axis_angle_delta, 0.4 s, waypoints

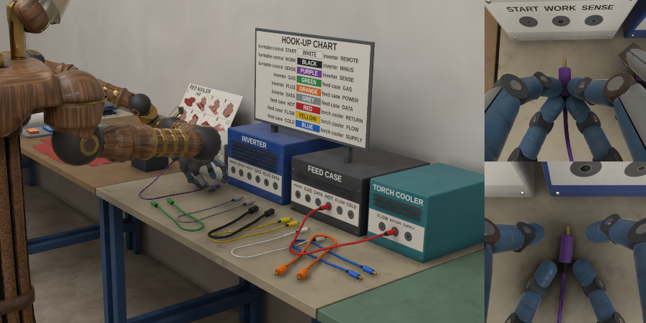R 816 235 23, 57 1 -82, -58 -71 -41, 47, tips 0 -44 179, 45 0 179, 4 22 178, -24 -4 178. L 778 372 103, 63 -1 -77, 53 -72 44, 9, tips 0 18 179, 18 -1 179, 4 -11 173, -10 4 173. Base. Camera -654 -1921 821, 58 77 -26, 80 -60 1

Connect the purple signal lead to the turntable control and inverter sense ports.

right position: -0.1 -0.1 -0.6; rotation: -0.81 0.55 0.20 0.2; gripper: 2.7; thumb: 0.0 1.1 0.3; index: -0.7 0.0 0.1; middle: -0.5 -1.1 -0.4; ring: 0.7 0.7 -0.1
left position: 0.1 0.0 0.0; rotation: 0.28 0.94 0.20 0.6; gripper: 0.0; thumb: 0.0 -0.3 -0.1; index: -0.5 0.0 -0.3; middle: -0.6 0.9 -0.6; ring: 1.0 -0.6 -0.7
base: 0.0 0.0 0.0
